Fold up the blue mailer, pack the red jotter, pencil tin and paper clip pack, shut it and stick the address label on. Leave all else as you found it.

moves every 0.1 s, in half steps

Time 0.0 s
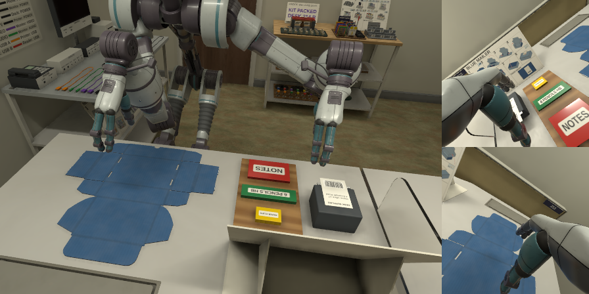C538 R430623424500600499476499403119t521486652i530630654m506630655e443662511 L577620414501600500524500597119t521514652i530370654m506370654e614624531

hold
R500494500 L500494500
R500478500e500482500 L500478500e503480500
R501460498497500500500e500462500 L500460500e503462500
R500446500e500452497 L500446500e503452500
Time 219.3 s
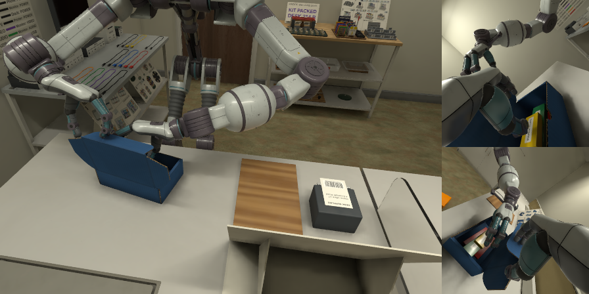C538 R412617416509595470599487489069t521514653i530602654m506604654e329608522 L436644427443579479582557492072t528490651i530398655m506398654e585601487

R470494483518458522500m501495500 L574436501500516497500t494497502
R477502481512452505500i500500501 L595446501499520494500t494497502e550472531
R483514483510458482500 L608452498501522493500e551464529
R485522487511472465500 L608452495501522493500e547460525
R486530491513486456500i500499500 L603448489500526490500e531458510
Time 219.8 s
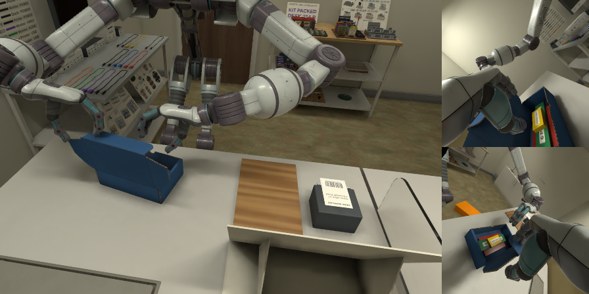C538 R408616413524596484595481525067t521514653i530602655m507602654e337603510 L461629427444582487582553478069t521487653i530398655m506398654e598591494

R489532494512496453500m499498501 L596440478499534486500e509456489
R491526495508502468500 L578432455498544483500e473456452
R495518496505502488500 L553426435501550480500e432454416
L515432419508550478500e390456389
R497510497502502501500m500498500 L478444410513544477500e353456377
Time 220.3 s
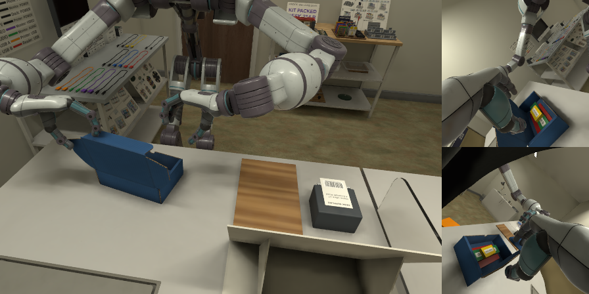C538 R408619413547588490586457526067t521514653i530602655m506601655e341610512 L479611415454588507573542447068t521487653i530398655m506398654e588581480

Rm500499500 L447466413519532480500e335462385
L431478417523522485500e330462404
L431492430521514487500
L440500440517510488500
L450506451515508489500
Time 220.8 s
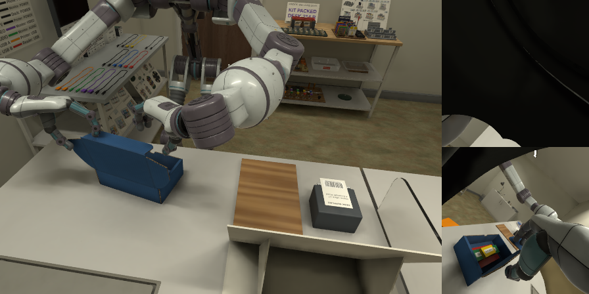C538 R407620413548587490586456525068t521514653i530602655m506603655e341610512 L464606396467589532566546441068t521487653i530398655m506398654e545573457

L469524469508506491500
Rm500497500 L486538486
Rm500497499 L498532496
R501506498m500496499 L501512498
hold
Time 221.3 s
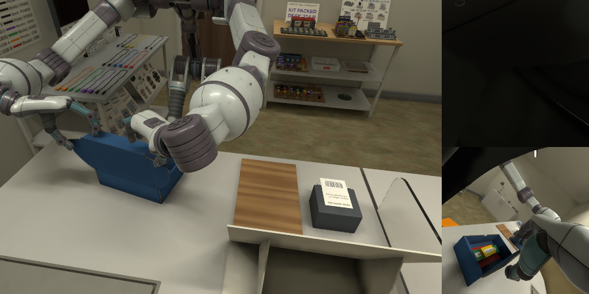C538 R408620413548587490586456525068t521514653i530602655m506602654e341610512 L461612392471588536566546441068t521487653i530398655m506398654e531573454

L498502499
hold
hold
Rm501497500
hold
L498502499
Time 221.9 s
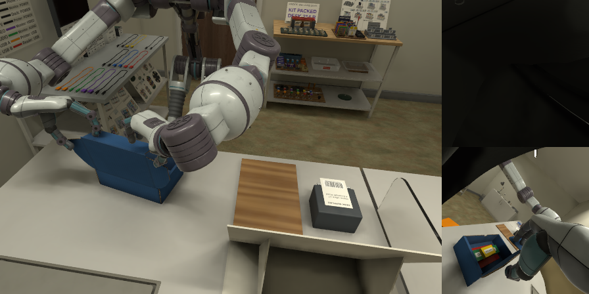C538 R408620413548587490586456525068t521514653i530602655m506603654e341610512 L460612392471589536566546441068t521487653i530398655m506398654e531573454

L497514495
L496526489500502500500
L494532485499502502500
R498508499502504501500i500500499 L495528488
R502506501505514504500m500496501 L497518497498488499500e536508504
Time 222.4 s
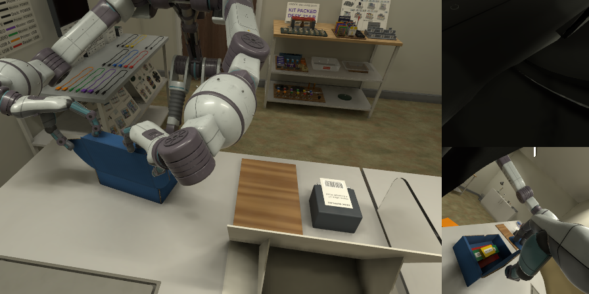C538 R408620413548587490586456523068t521514653i530602654m506602654e340610512 L459618389470588536566546441069t521487653i530398655m506397654e523573454

R506504505508526506500 L501506506498476496500e594516515
R509502508508532506500i500500501 L507502514498468496500
R509504508509534505500 L504502517500468497500
R511506506509534505500 L503504515501468498500
R512506505509534505500m499499500 L499504514500468497500
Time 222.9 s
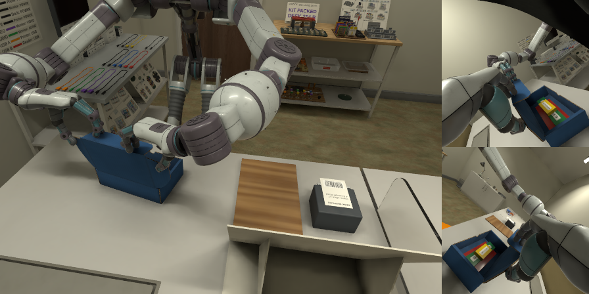C538 R410619415541590483591458496070t519511653i530602655m507601654e334613521 L459618393465590526581543461069t520487653i530398655m506397654e548578459

R517506504510534503500t502503501e475502534 L494504516500466497500m500501501
R523506503512534505500t503504501 L489504520498468499500t502498500
R528508500510530503500t504506501m498500501 L484502523498472499500t503497500
R531510497510524503500 L479500522498474499500t504496500e553500523
R531512494509520502500t503508500m499501502 L475500518500480500500t505495500m500500499e539496516
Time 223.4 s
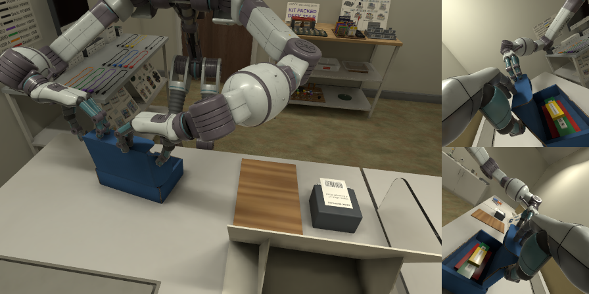C538 R416617415535592480587461471071t522509654i530602655m505599653e330614527 L456618397463592515590539482073t519491653i530398655m506398655e566580466

R530514491507514501500t502509500 L474500515500486500500t506493500
R522514492506508502500t501510499m500504502 L481502510500492500500t505491500
Rt501510499 Lt504490500
R507516498m500505502 L496502502t503489500
Rt500508500m500504503 Lt503489500
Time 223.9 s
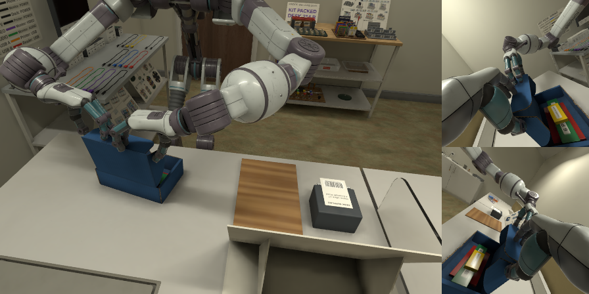C538 R419617414534592480585460466067t523514653i530602655m505601654e331614526 L453618398463592513591539486071t522489653i530398655m506398654e569580467

Rt500507500m501504503 L496500502
Rt500507500 Lt502490500
Rt499506500 Lt502490500
Lt501490500
Lt501490500
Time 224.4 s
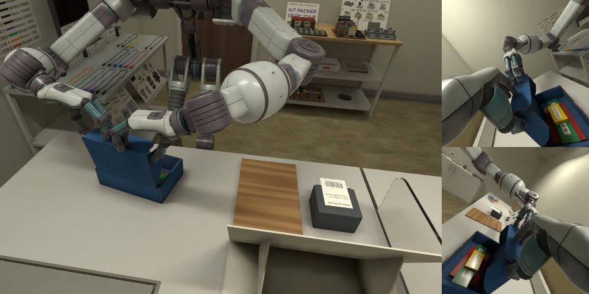C538 R419617414535592480585460466067t522515653i530602655m506604655e331614526 L453618398462592513591539487069t523487653i530397655m506398654e569580467

hold
Rt499505499m501500500 Lt500491500
Rt499504499m501499500 Li501501500
Rm501498500
R503512500m500497501 Lt499491499
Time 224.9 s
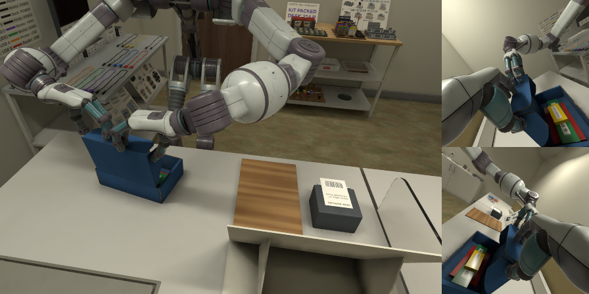C538 R419618414534592480585461466068t521515653i530602655m506606655e331614526 L453618399462592513591539487068t523486654i530397655m506398654e569580467

R507514516491498505500t500503500m500496500 L502502520488506505500
R512518539475496508500 L512506546470514511500i500501500
R515524557468494507500m501495500 L520508563460518514500t499492499
R517528558468492507500m501494500 L521514569459520515500e566526552
R514534553469494506500t499502501 L519520565463516516500t498494499i500503500e564530558
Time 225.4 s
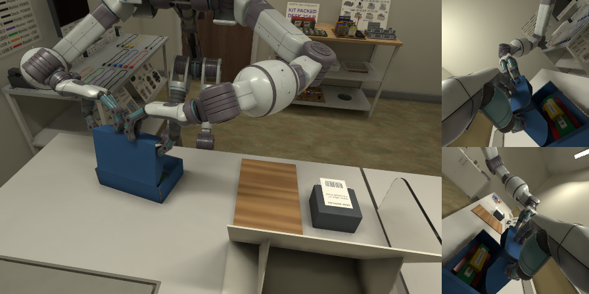C538 R423620425532585459588457481068t523515653i530602655m507605655e327619539 L458620410453588491584542464066t524484653i530396655m504398654e581585476

R512538549472496503500m500493500 L520526561469512519500e560536562
R510542547473498501500t498501500m499492499 L521532559472510521500t496495500e556540564
R510546544473498501500m499491499 L521538559472510521500t496496500i500503500
R509550539473498504500t499501500m499491499 L520546555473510520500t496497500i500503500m503500500
R509552536472496506500m499491499 L517550548473508520500t497497500
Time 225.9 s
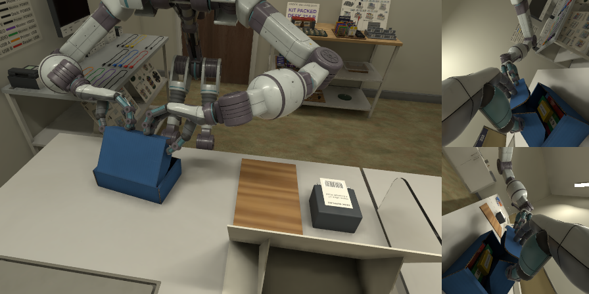C538 R426629437533572439590456497069t519512653i530602655m506603655e324627558 L463628424437573474573544448065t519484653i530399655m506397654e596595493

R509552533475496505500t501503500 L515552541473508517500t499498500i500499500m501500500
R507550529476496507500t502504500 L515550535474508512500m499500500e519534546
R505536519485498506500 L508538525482506509500t502500501e510522529
R502520507495500503500t503505500m500495499 L501518511493504505500t503500501
R500510500499500502500 L500506503499502502500t504500501
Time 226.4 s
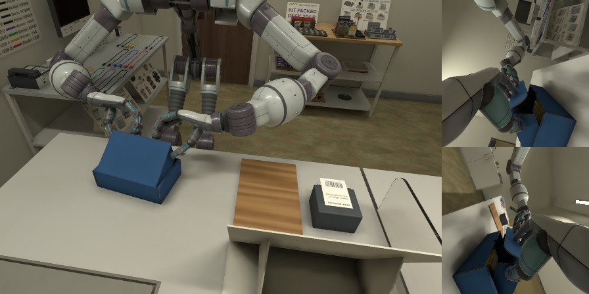C538 R428637443533562429591459507068t520512653i530602655m505600654e325631569 L465636430430562466567541438066t519485654i530398655m506397654e600603504

Rt503506500m500497500 L500504500t504500500
hold
Rt503506500m500498500 Lt503500500
Lt502500500
Rt502506500
Rm501498500
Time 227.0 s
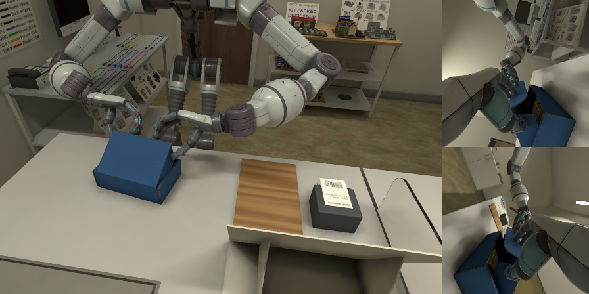C538 R428637443533562429591459507067t522514653i530602655m505601654e325631569 L465637430430562466566541438068t522486654i530398655m506397654e600603504

R495486509503502500500m501499500
R488464524504502498500e473470511
R487442523515504494500m500501500
R490432510533506488500m500502500
R490446487544506484500t499498500 Lt500500499
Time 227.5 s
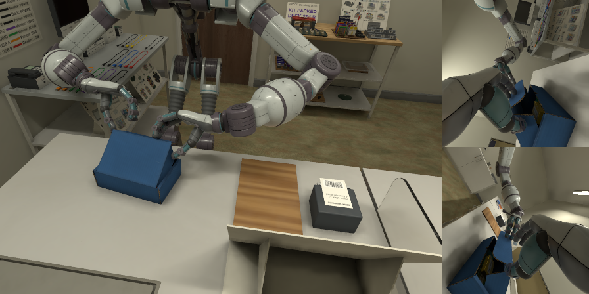C538 R425625447535571439589454496063t523518653i530602655m506601654e319624568 L465636431429562466566541438068t522486653i530398654m506397654e600603504

R488468464550508484500t498496500
R483494445551508482500
R479514431549508481500t499497500 Lt499500500
R479530425545508483500
R479540425540508486500
